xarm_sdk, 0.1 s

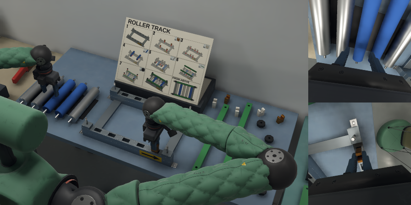R 539 -227 87, 1 0 -100, -100 -1 -1, 16. L 623 345 87, 0 0 -100, 1 -100 0, 57. Base. Camera -390 -682 1322, 65 32 -69, 43 -90 -1
right.set_servo_cartesian([539.1, -227.1, 87.4, -179.7, -0.3, -89.7])
right.set_gripper_position(121)
left.set_servo_cartesian([622.5, 345.2, 87.2, 179.9, 0.1, 0.4])
left.set_gripper_position(440)
base.move(0.0, 0.0, 0.0)

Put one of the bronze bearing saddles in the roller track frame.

right.set_servo_cartesian([539.5, -227.2, 84.2, -179.7, -0.3, -89.7])
right.set_gripper_position(0)
left.set_servo_cartesian([622.2, 345.1, 87.4, 179.8, 0.1, 0.4])
